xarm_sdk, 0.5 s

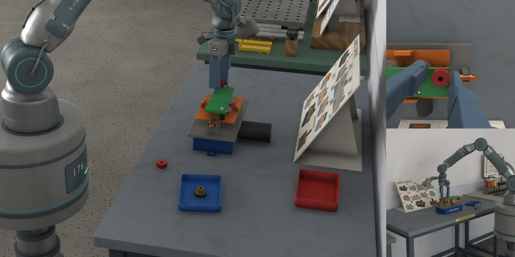R 497 365 145, 0 0 -100, 25 97 -1, 40. Base. Camera 867 -1450 941, -22 86 -46, 97 25 2
arm.set_servo_cartesian([496.8, 364.8, 144.9, -179.7, 0.0, 165.7])
arm.set_gripper_position(380)
base.move(0.0, 0.0, 0.0)

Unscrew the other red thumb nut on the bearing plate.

arm.set_servo_cartesian([508.8, 350.9, 144.5, -180.0, 0.4, 97.2])
base.move(0.0, -0.2, 0.0)
